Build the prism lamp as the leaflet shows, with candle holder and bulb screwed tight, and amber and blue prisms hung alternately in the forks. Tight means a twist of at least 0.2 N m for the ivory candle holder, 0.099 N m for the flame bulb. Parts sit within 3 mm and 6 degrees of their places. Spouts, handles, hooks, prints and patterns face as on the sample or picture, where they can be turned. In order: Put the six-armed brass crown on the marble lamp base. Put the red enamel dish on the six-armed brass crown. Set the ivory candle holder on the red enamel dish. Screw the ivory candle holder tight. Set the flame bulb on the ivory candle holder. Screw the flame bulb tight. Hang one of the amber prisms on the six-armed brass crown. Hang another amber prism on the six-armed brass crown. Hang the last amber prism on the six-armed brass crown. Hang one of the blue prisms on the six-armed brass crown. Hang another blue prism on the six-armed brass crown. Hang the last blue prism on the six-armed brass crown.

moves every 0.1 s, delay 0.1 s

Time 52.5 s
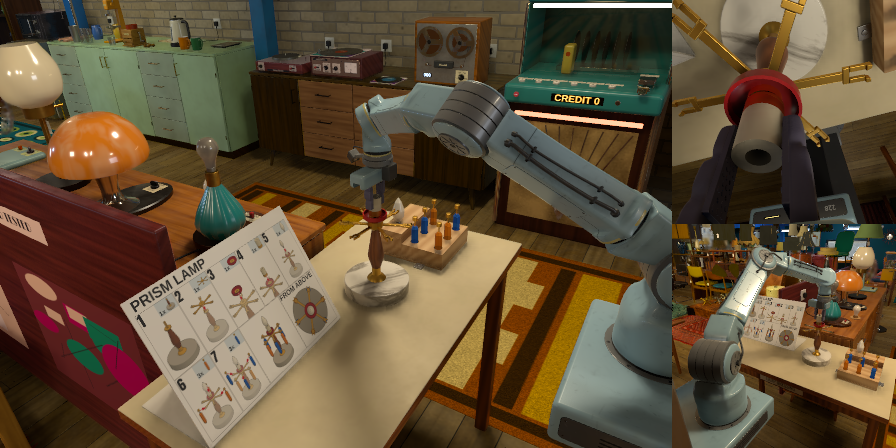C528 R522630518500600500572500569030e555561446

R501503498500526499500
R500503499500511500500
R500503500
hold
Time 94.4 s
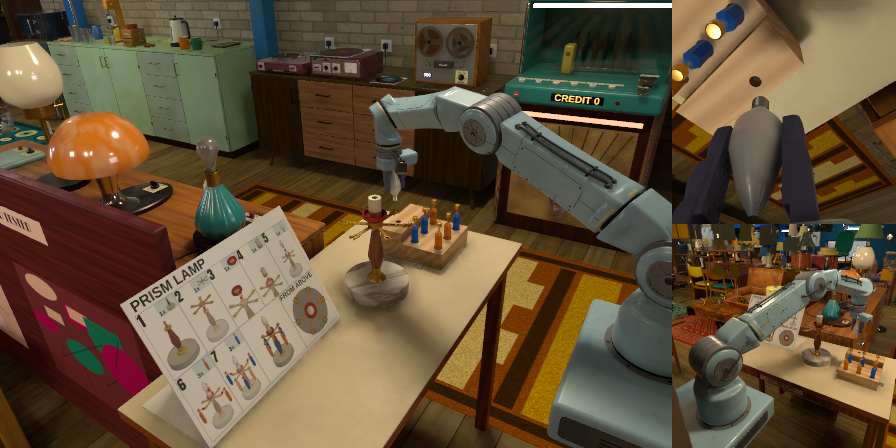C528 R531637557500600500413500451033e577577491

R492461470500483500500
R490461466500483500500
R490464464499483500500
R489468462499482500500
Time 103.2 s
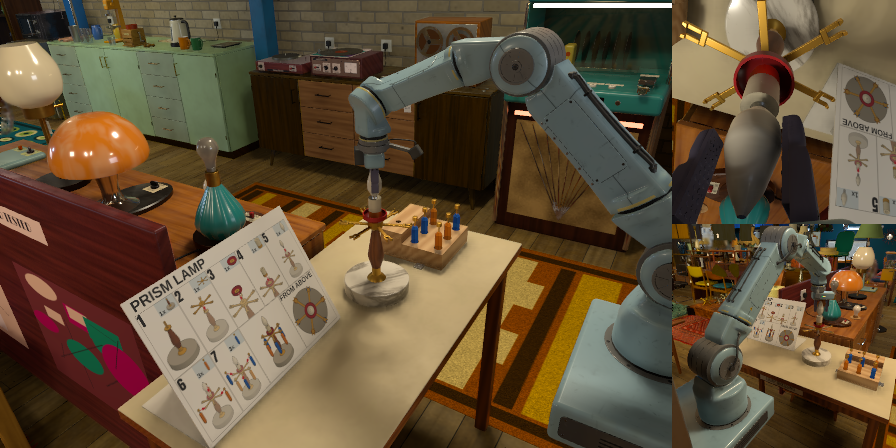C528 R520618511500600500500500400045e581543464

R501500502
R500501501
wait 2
R500500501500500500487
hold
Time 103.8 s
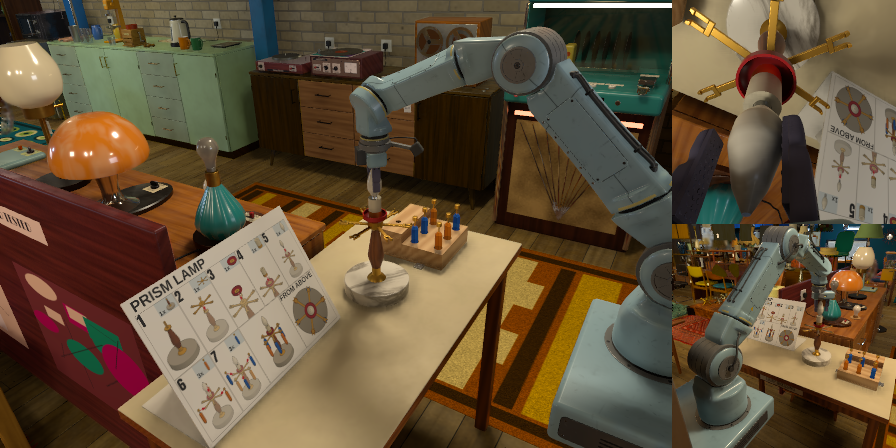C528 R520618512500600500515500401045e582543465

hold
hold
R500500500501502500497
R498500500501512500500
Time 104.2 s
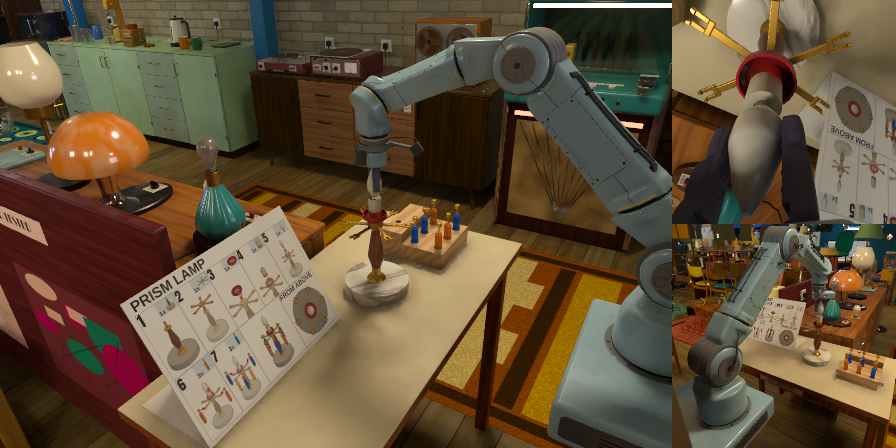C528 R520618512500600499515499401033e582543465

R496501500500525500496
R495501501500536500508
R494501502500544500500
R494501503501547499500
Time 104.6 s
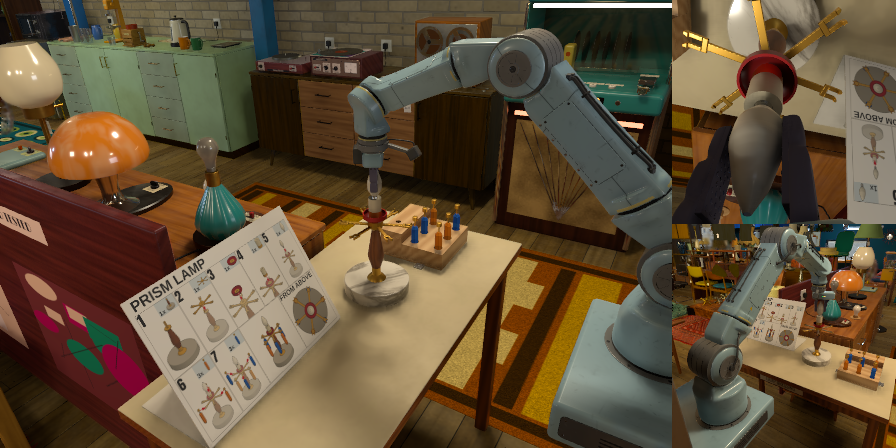C528 R519618512500600500480500402033e580544464

R494501504501548499500
R495501505501549500500
R496501506500549500500
R497501506500548500500
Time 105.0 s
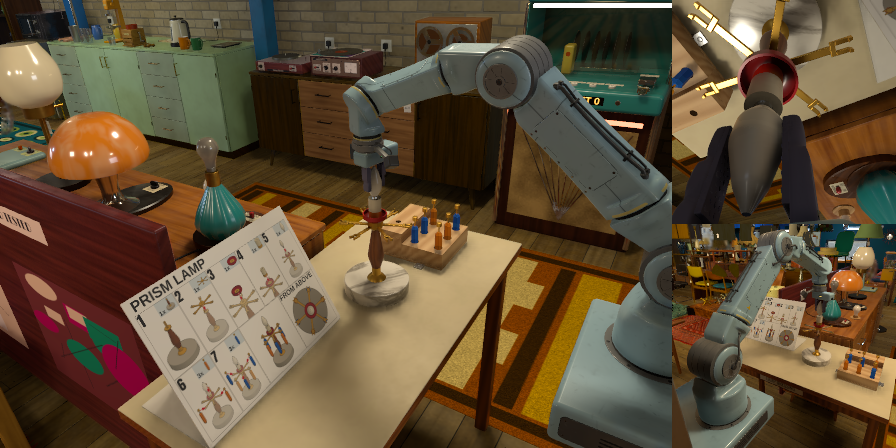C528 R516618514500600500420500440033e574546460

R498501507501547499500
R500501507501548499500
R501501507500548500500
R502501507500548500500
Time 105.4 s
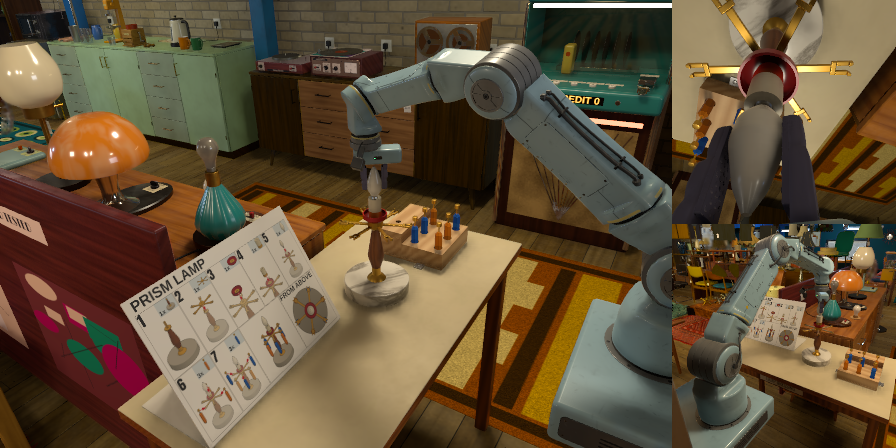C528 R515619516500600500400500510033e569550458

R503501506500548500500
R504501505501548500500
R505501505501548500500
R506501504500548500500
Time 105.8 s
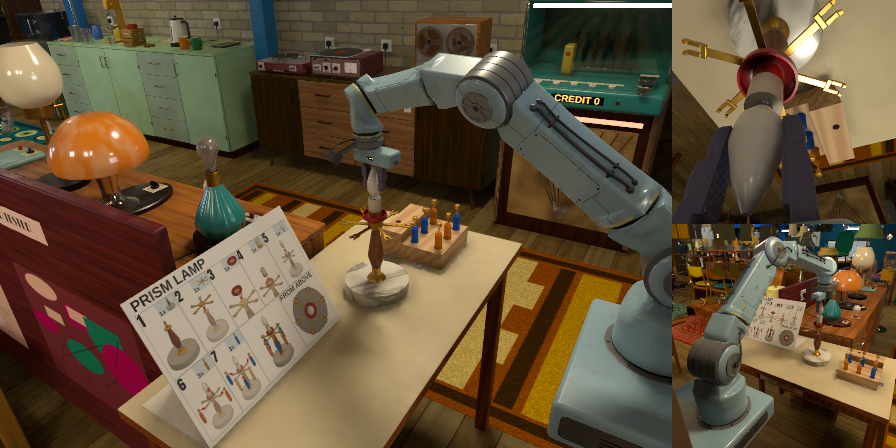C528 R517619519500600500433500574033e566552456

R506501503500547500500
R507501501501547500500e489507487
R507501500501548499500e488507486
R507501499501549499500
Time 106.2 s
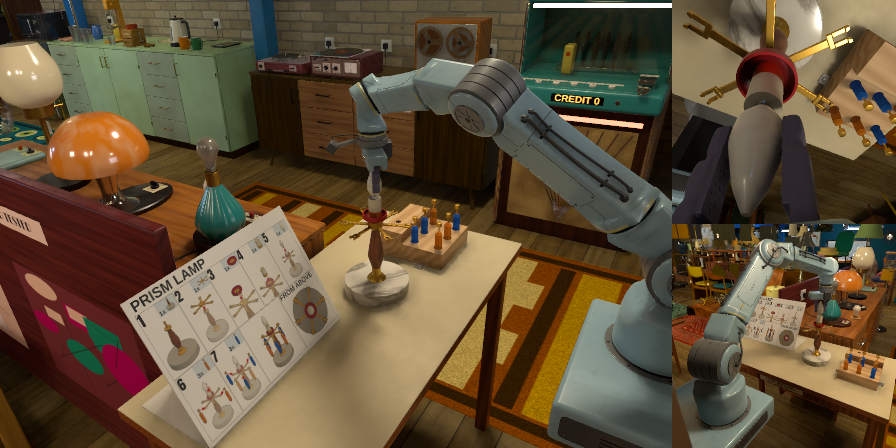C528 R519619520500600500499500600033e562555452

R506501498501549500500
R506501497501549500500
R505501496501546499500
R504501496501540499500
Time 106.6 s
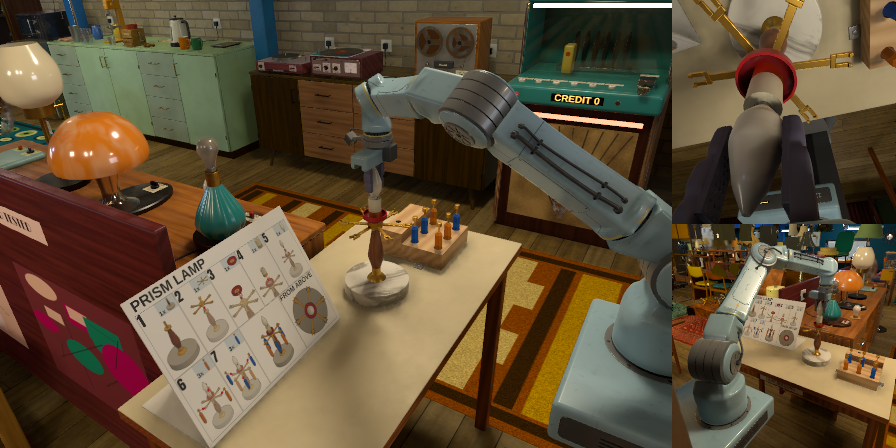C528 R522619519499600499567501574033e557557447

R502501497501530499500
R501501498500517499500
hold
R500501500500501500500
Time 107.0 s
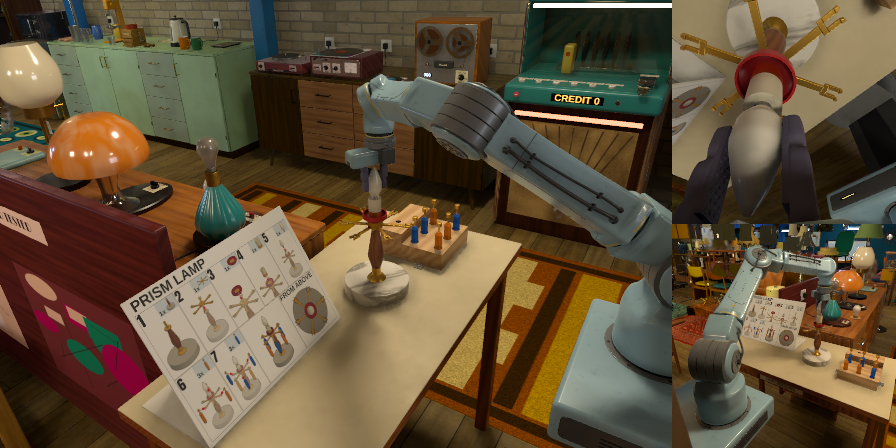C528 R523619517500600500593500538033e554560443

hold
hold
R500501501500500500512
hold
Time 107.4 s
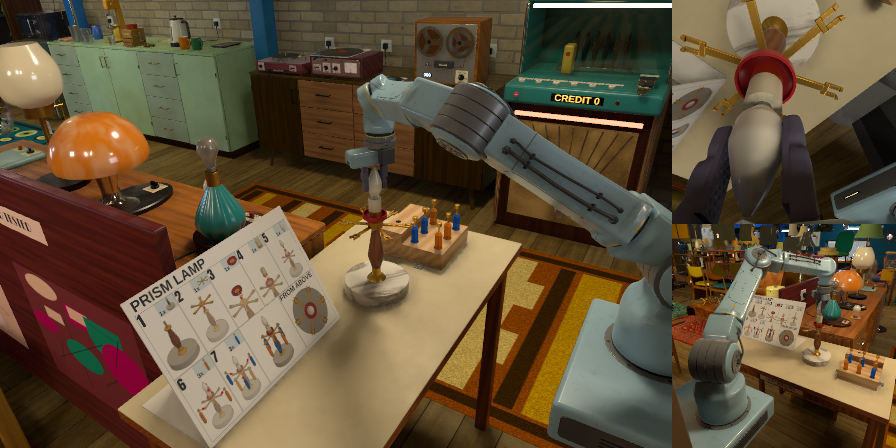C528 R523619517500600500594500535033e554560443

hold
hold
hold
R502500500
R503500501500497500500
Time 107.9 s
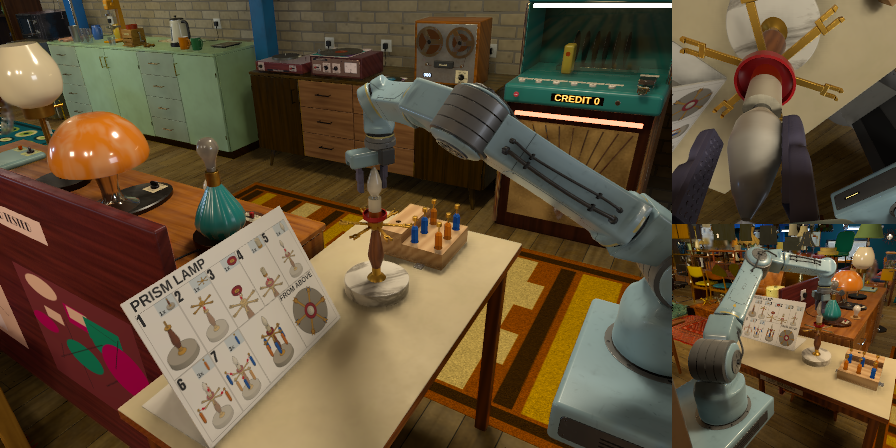C528 R523619518500600500594500535045e554560443

R501499503500486500500
R499500505500474500500
R496500506500462500500
R494500506500453500500
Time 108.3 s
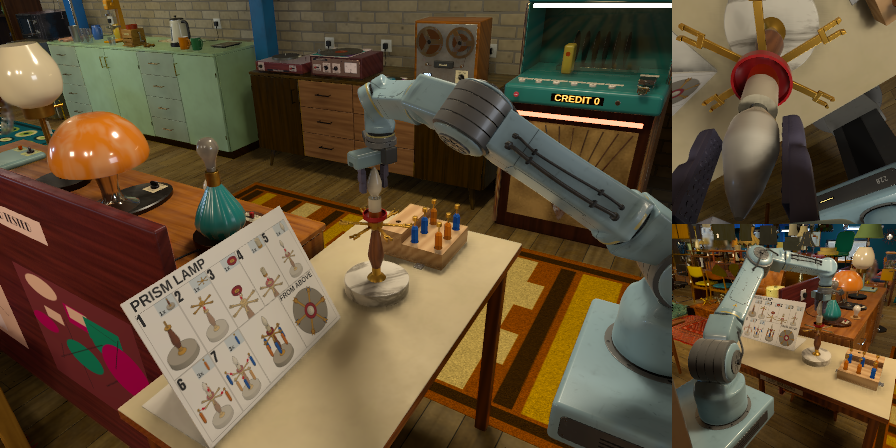C528 R524619519500600500584500554045e556559445

R493500505500449500500
R492499504499449500500
R491499502499448500500
R491500501499449500500
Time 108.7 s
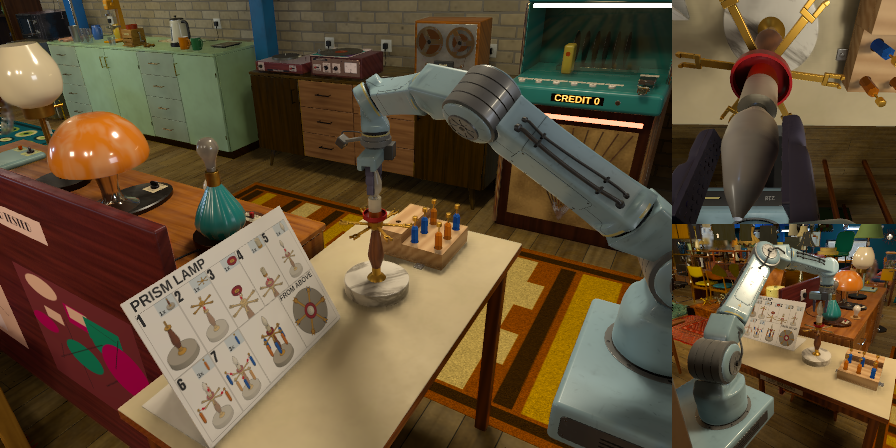C528 R521619521500600500525500597045e560556451

R491500498500449500500
R491500497500450501500
R492500495499449500500
R494500494499448500500
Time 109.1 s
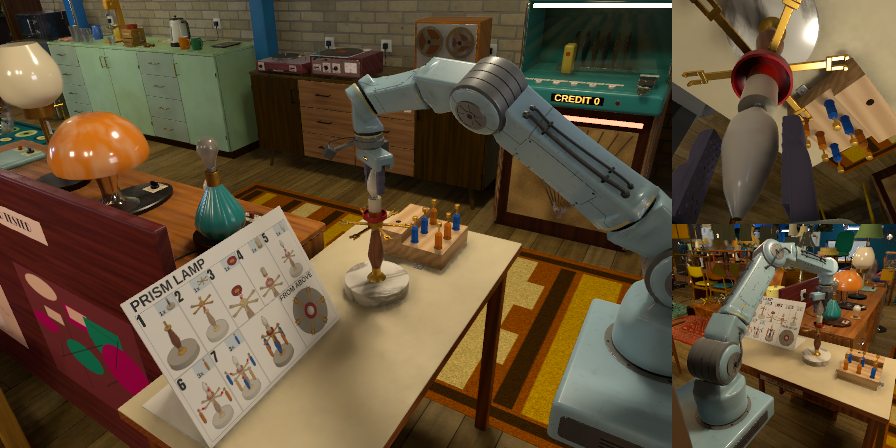C528 R517619520500600500450500587045e564554456

R495500493499449500500
R496500492500449500500
R498500492500450500500
R500500490499449500500
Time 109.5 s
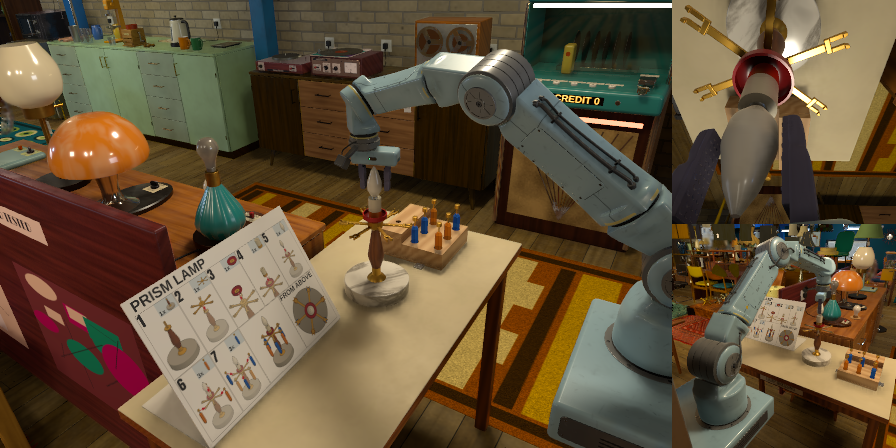C528 R515619518500600500403500526045e568551459

R502500491499448500500
R503499492500449501500
R504500492500449500500
R506500493500449500500
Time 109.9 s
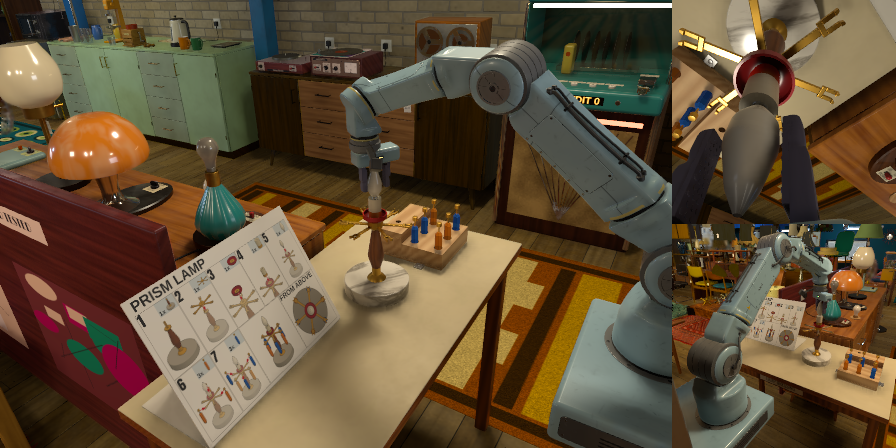C528 R515619514500600500413500450045e573547461

R507500495499450500500
R508499496499449500500
R509500498500449500500
R509500500500448500500
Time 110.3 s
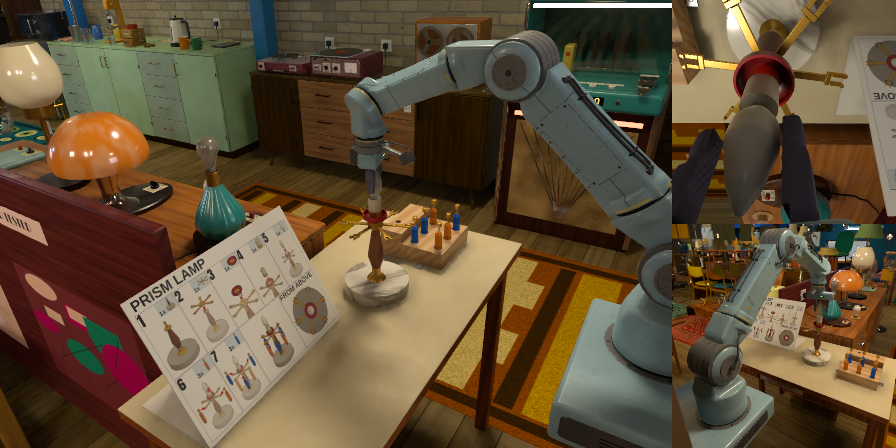C528 R518619512500600500463500407045e579544463

R509499502499449500500
R509500503499451500500
R506500504499458501500
R503500504500467501500
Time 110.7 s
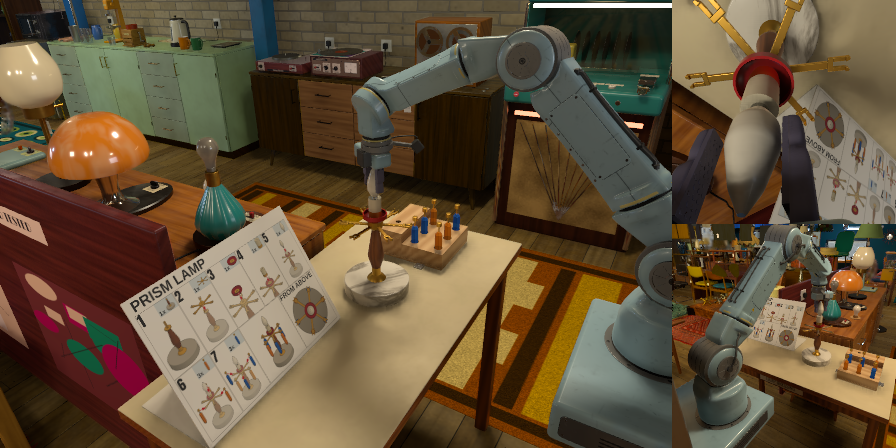C528 R522619512501600500548500412045e585542468

R501500503500482500500
R500500502
hold
hold
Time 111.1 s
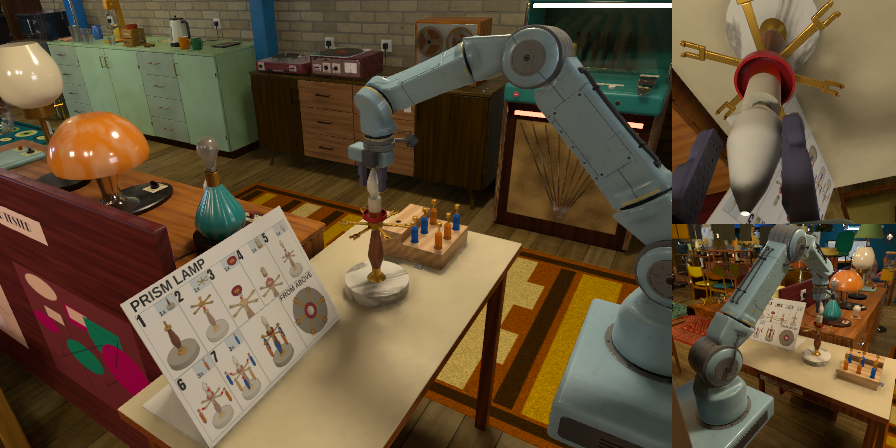C528 R523619513500600500573500432045e587543470

R499500500500500500500
hold
R500500500500500500486
hold
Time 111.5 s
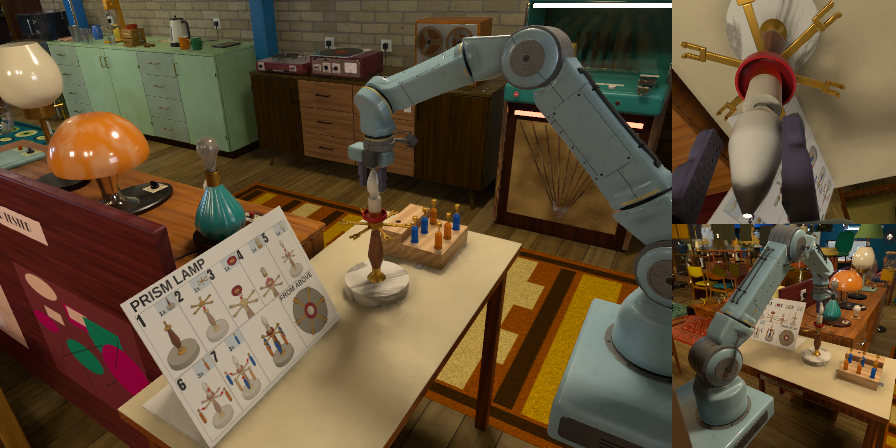C528 R523619513500600500573500432045e587543470

hold
hold
R499500500500502500500
R498501499500513500500
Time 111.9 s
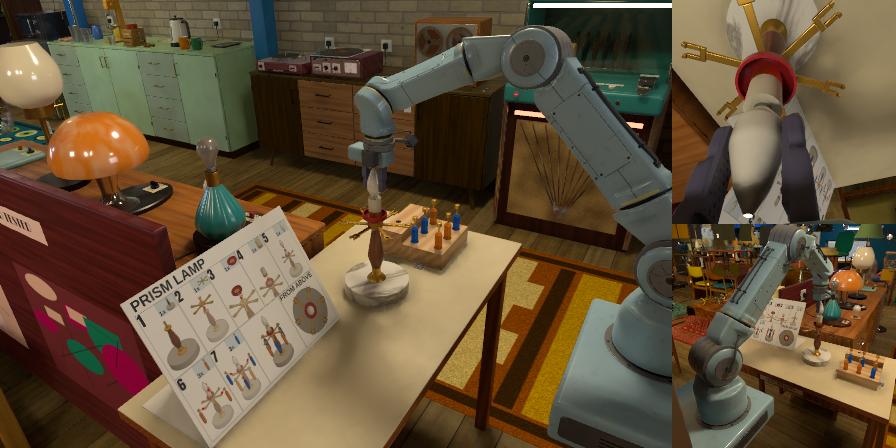C528 R523619514500600500573500432033e587543470

R497501497500526500500
R495502497501538500500
R493502497501547500500e486502486
R492503498500550500500
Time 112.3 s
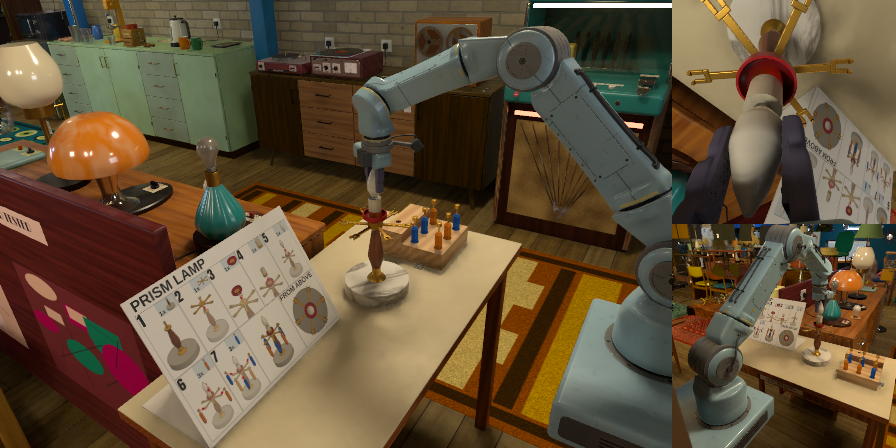C528 R521619512500600500536500407033e585543468

R492503500500551500500
R492503501500551499500
R492503502500551499500
R493503504501551500500
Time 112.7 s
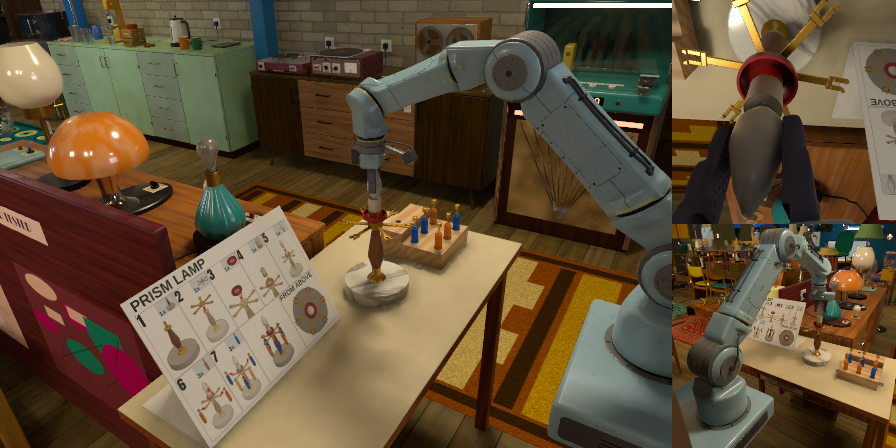C528 R518619512500600500460500408033e578544463

R494503505501551500500
R495503506500551500500
R496503507500551500500
R498503507500551500500
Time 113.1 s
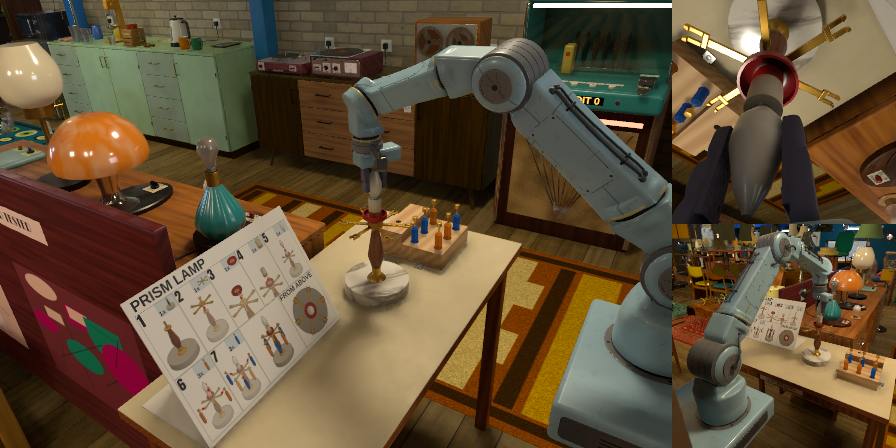C528 R516619514500600500412500453033e573547460

R499503508500550500500
R501503508500550499500
R502503507500551499500
R504503507501550500500
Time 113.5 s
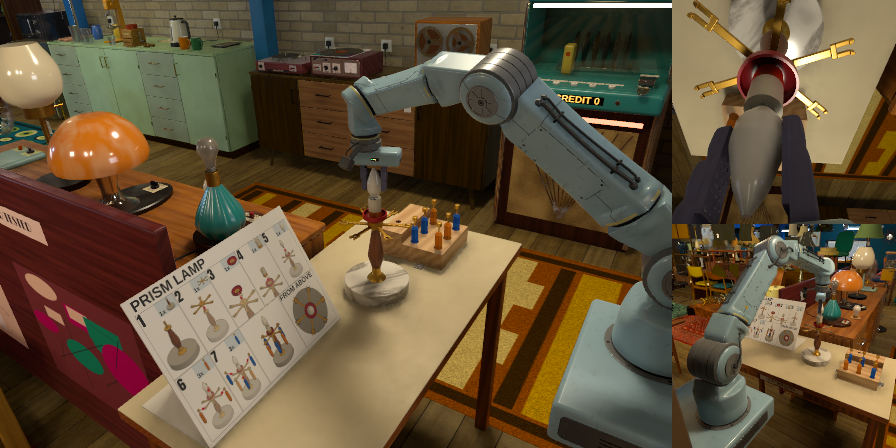C528 R516619517500600500408500538033e568551458

R505503506501550500500
R506503505500552500500
R507503504500551500500
R507503502501551500500
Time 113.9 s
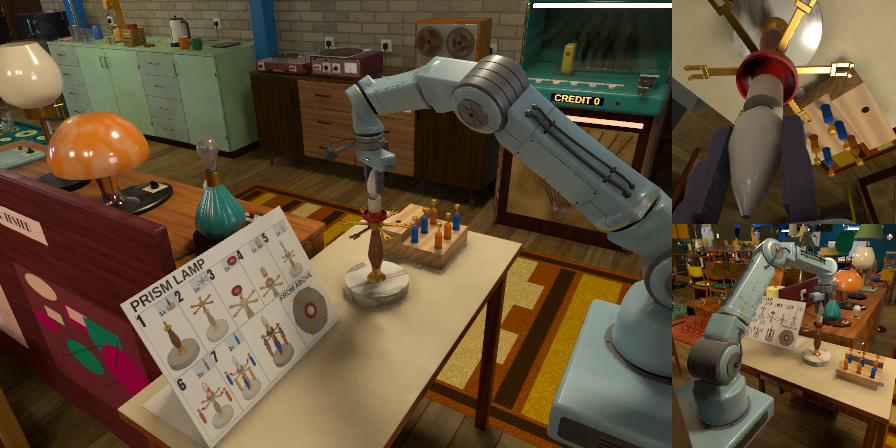C528 R518619520500600500460500591033e564553455

R507503501501550500500
R506502500500542500500
R505502499500534500497
R504502499500528500500
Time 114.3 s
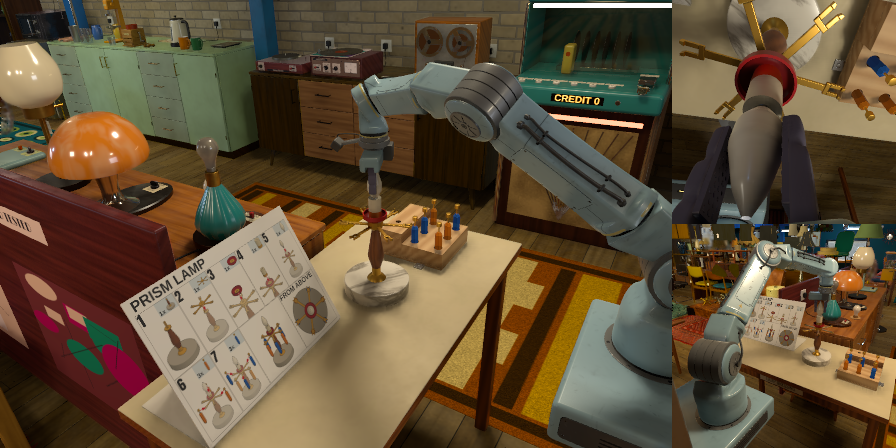C528 R520620520500600500526500597034e561555451

R503502499500523499500
R503502499500517499500
R502501499501511500500
R501501499500506500500
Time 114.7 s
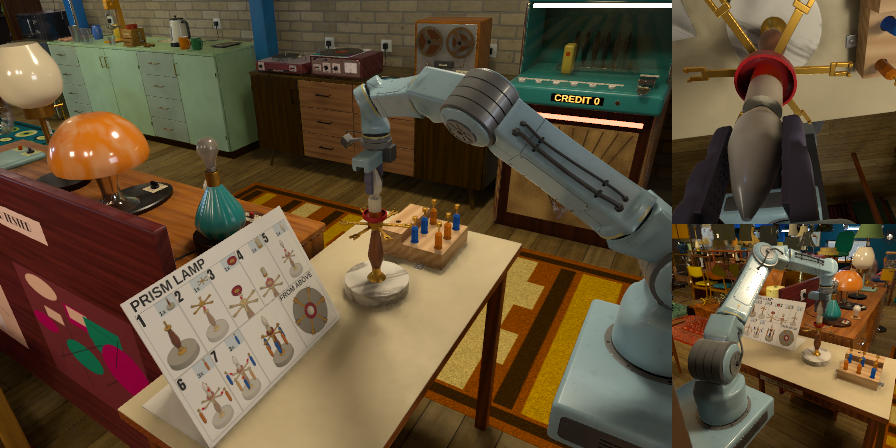C528 R521620519500600500553500585033e559557449

hold
hold
R500501500500501500512
hold
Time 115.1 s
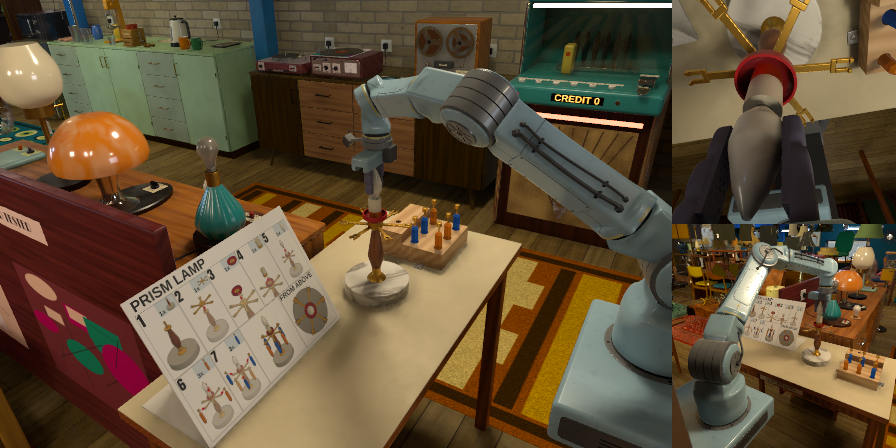C528 R522620519500600500556500583033e559557448

hold
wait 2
R500500501
R501498501
R501493502
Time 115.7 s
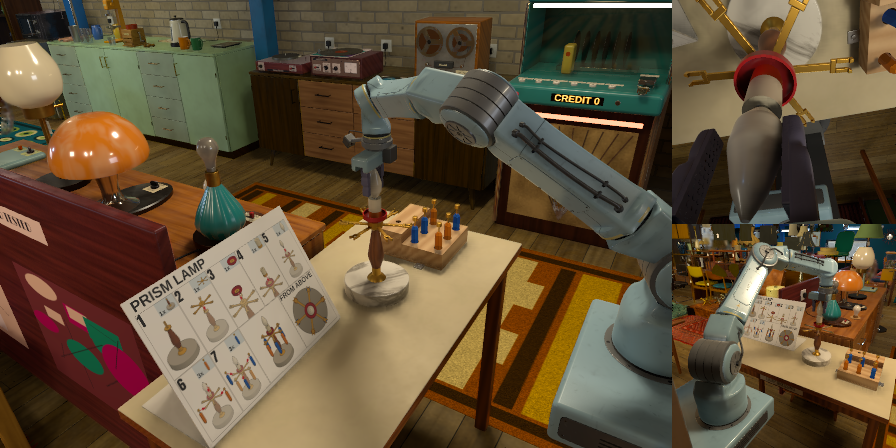C528 R522620519500600500556500583045e558557448

R501487502
R501480502
R503473502501500501500
R508468504503499503500
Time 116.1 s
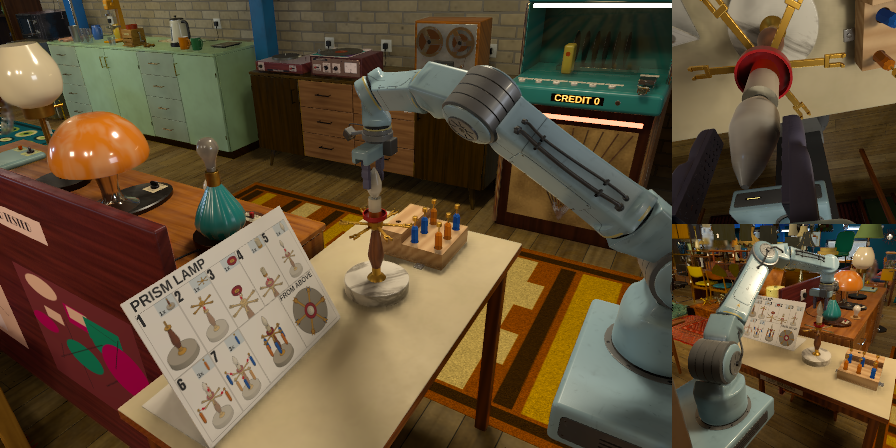C528 R522616520500600500556500583045e560555449

R516467507504499505482
R527475512504499507500
R536485516505499508500
R540498518505498509500e521479497
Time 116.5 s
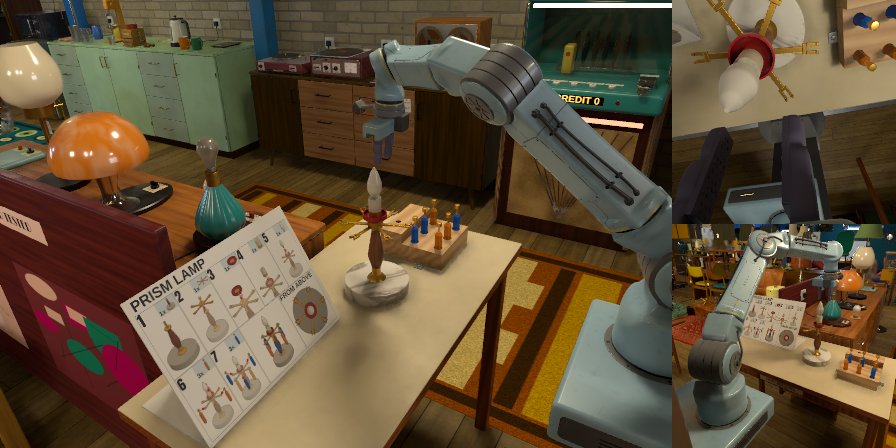C528 R529601523493600505555500583032e567546447

R541509518506498509500
R540520518506499509500
R536527516505499509500
R532532515505499508500
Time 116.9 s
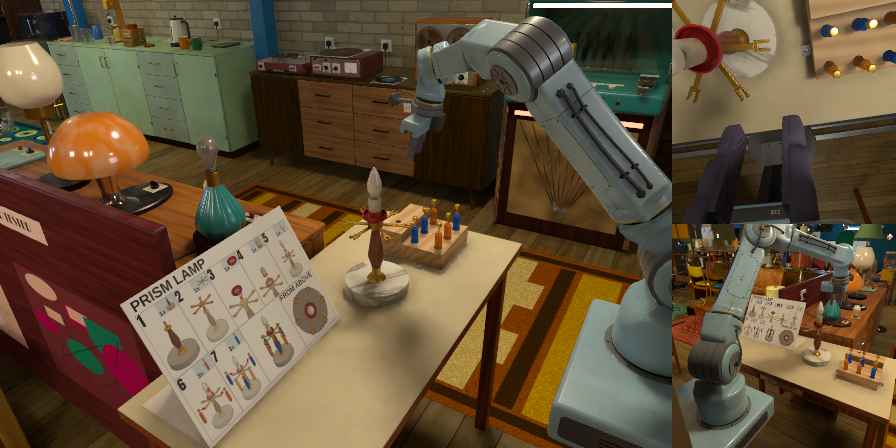C528 R547605531479597513553500585027e576538447

R530536514505498508500
R527538512505498509500
R524541512506499509500
R518543511506499509500
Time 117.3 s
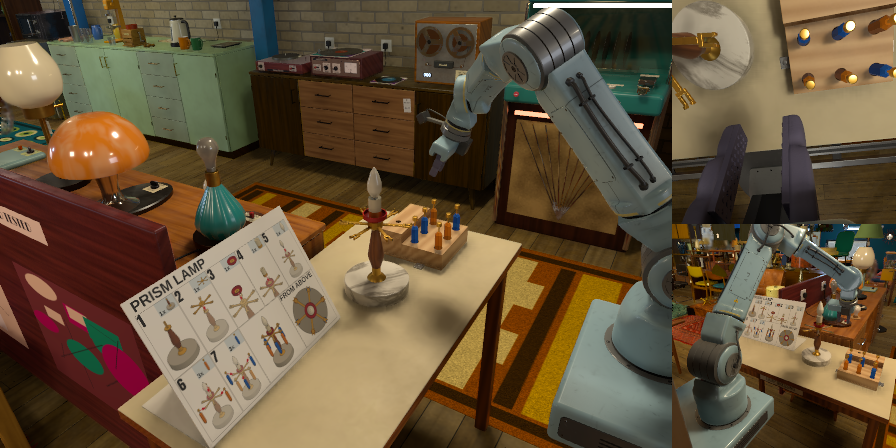C528 R560620537466592520551500586027e583537455

R511544510505498509500
R505543510504498509500e503518532
R501540509504499508500
R498531505503499505500
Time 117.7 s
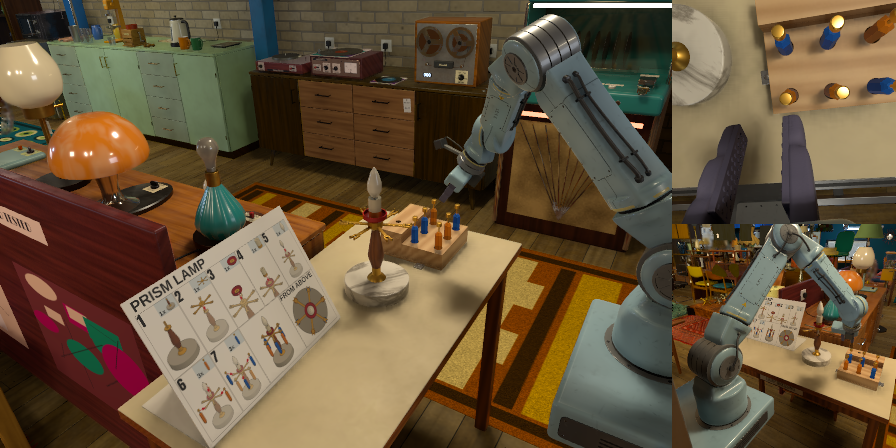C528 R566637542455586526550500587027e587542469

R498519503502500503500
R498508501501500502500
R499502501
hold
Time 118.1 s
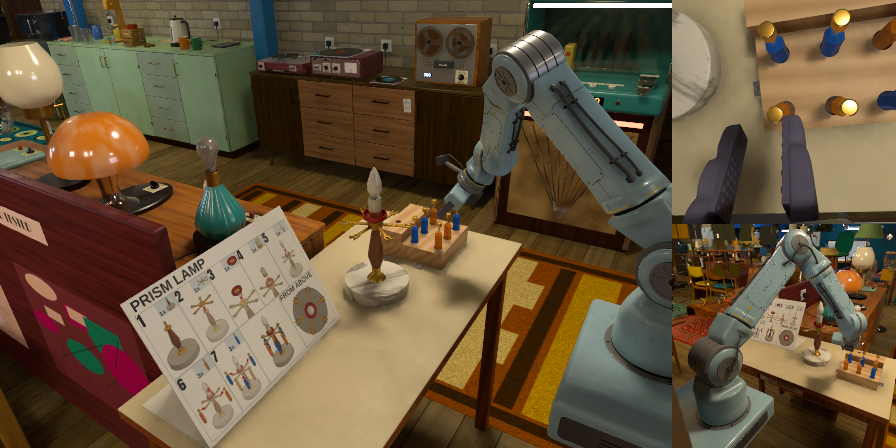C528 R565649544449581529549500587027e586548475

hold
R499503500
R497507501
R495512501
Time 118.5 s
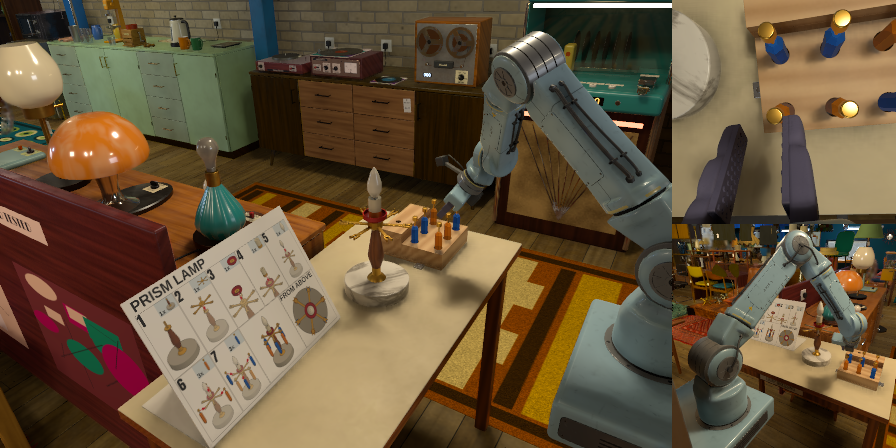C528 R565650544449581529549500587027e586548475

R495515501
R495514501
R496512501
R497508500
